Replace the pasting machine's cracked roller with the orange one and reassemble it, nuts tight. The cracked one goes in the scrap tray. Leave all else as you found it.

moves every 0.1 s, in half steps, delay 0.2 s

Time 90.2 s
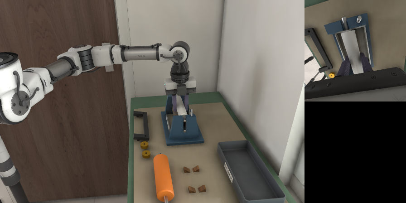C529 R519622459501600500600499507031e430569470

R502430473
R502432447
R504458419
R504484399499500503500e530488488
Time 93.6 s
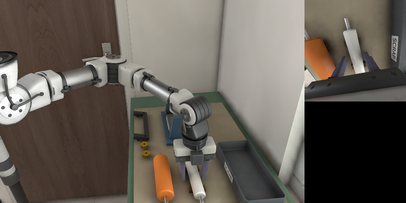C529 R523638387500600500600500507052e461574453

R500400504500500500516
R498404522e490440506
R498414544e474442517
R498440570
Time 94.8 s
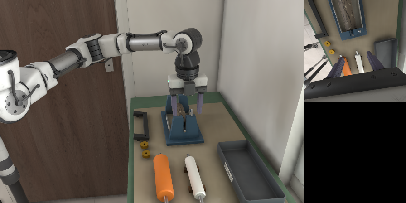C529 R521604424500600500600500507068e442559465

R496498603e465502514
R495512595e472506511
R496524581
R499530550
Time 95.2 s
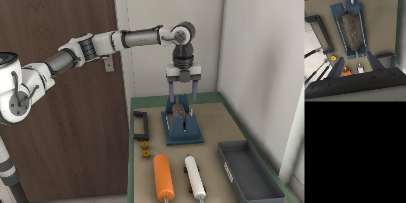C529 R520604447500600500600500507068e434559468

R501530519
R502520504
hold
hold
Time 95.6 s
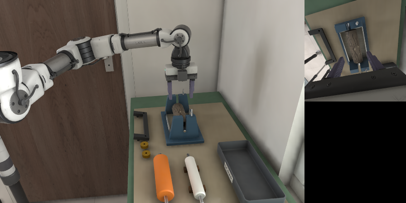C529 R520610458499600499600501507068e431563469

hold
hold
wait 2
R500514500
R498530501
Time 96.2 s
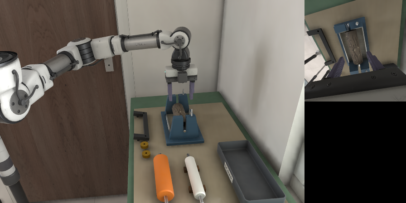C529 R520611459500600500600500507068e431563469

R498544501
R500552500e496520502
R500558500
R500558500
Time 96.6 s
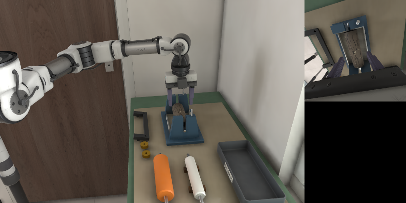C529 R520618459500600500600500507068e431566470

R500550500
R500540500
R501530502
R498524501
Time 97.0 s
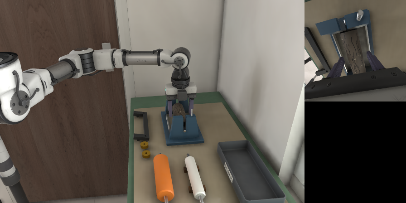C529 R520630458499600500600501507068e430572470

R500514500
hold
hold
R500500500499500498468
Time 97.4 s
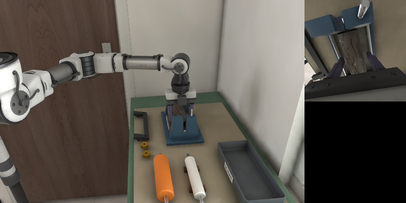C529 R520634459499600500600501507068e430575469

hold
hold
hold
hold
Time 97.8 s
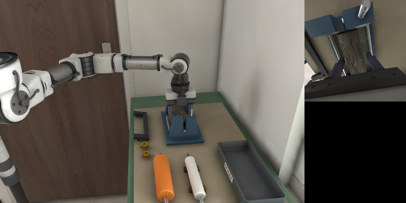C529 R520634459500600500600500507059e430575470

hold
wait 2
R500480500
R500460500e503476501
R500444500e501466502
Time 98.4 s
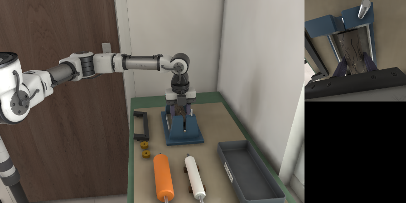C529 R519634459500600500600500507047e430575470

R499434498e503462501
R500432500
R500432500
R500426500
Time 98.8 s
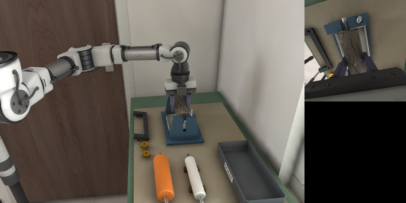C529 R520622459500600500600500507047e430569470

R502420495e511458495
R514420475e526454489
R528430452e538460482
R544460428e557478475
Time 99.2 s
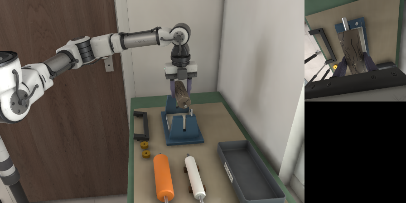C529 R520606458500600500600500507047e431562469

R555486413e567488469
R557498406e570494465
R557498406e570492459
R557498406e570492454
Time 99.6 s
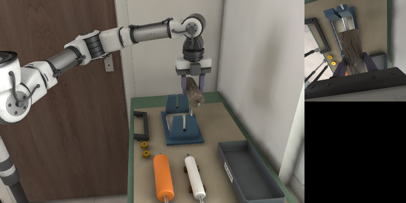C529 R530599442500600500600500507047e442556464

R557498406e570496450
R557498406e572494443
R557498406e570498437
R558498408e564500435
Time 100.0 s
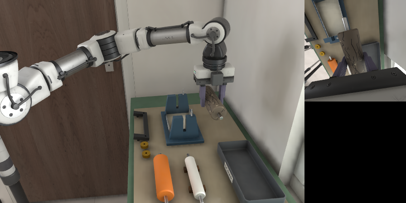C529 R543599421500600500600500507047e458555455

R558500408e562498430
R555516411e559504427
R551534417e551514430
R538558439e534530452
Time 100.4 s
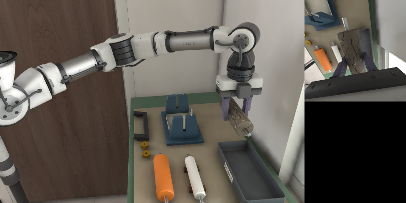C529 R555600401499600500600501507047e472554440

R525574462e522538469
R510568483499500498500e511532489
R502546495
R498520501
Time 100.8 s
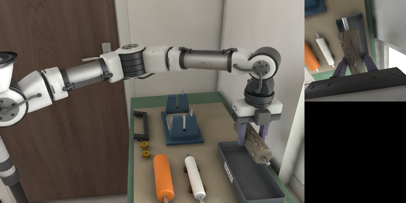C529 R562614389499600500600501507047e481560428

R498504501
hold
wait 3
R500512500
R500530500500498500500
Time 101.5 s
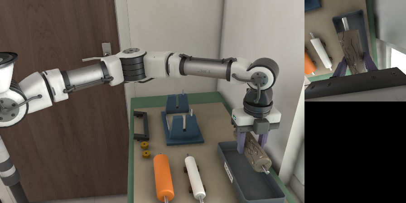C529 R562618389500600500600500507047e481563428

R500548500
R500556500
R500558500
R500554500e501522497
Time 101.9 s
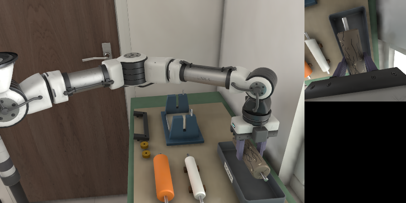C529 R563626389500600500600500508047e481567429

R498542501e498514501
R500528500
R500522500
R500516500500500500517
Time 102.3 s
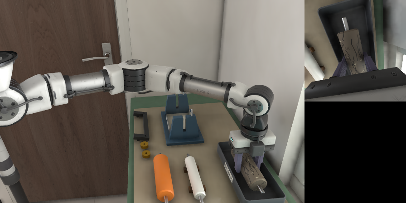C529 R562637389500600500600500508047e481572428

R498510501
hold
hold
hold
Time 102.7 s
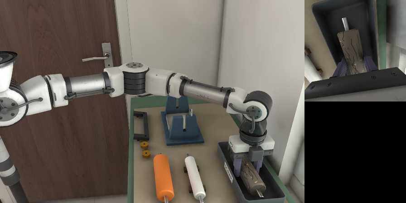C529 R562640389500600500600500508047e481574428

hold
hold
hold
hold
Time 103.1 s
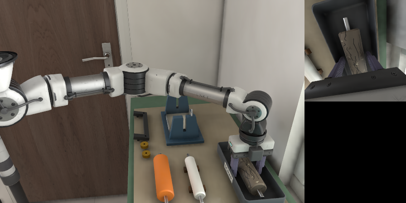C529 R562640389500600500600500508064e481574428

R500480500
R500458500
R497430499
R486418497500500500504e493454516
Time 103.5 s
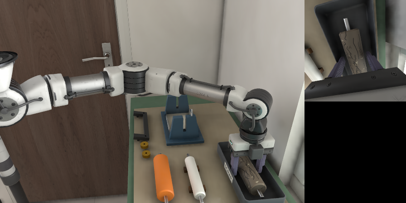C529 R562637389500600500600500508064e481574428

R451434496
R415466498
R397492496e449498570
R390504495e445500567
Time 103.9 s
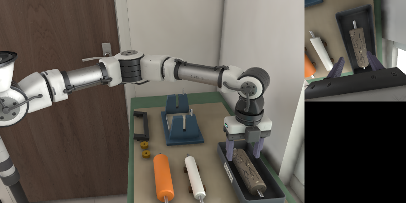C529 R555623389501600500600499508068e479566433

R387508494499500503500e445506561
R387508492e448508553
R389508493e450506546
R389508493e450502542
